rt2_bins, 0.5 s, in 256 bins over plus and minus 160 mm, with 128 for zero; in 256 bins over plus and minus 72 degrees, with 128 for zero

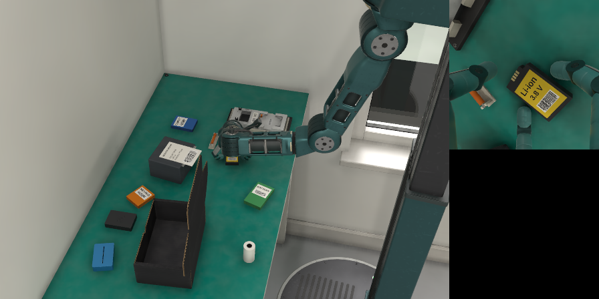R 478 -83 25, 13 -41 -90, -27 86 -44, 68, tips 0 -43 152, 37 21 152, -36 21 152. Base. Camera 53 1259 1340, 23 -69 -68, -95 -32 0

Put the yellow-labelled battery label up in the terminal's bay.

0 128 128 127 128 128 128 150 128 130 128 126 126 128 130 126 128 128 128 128
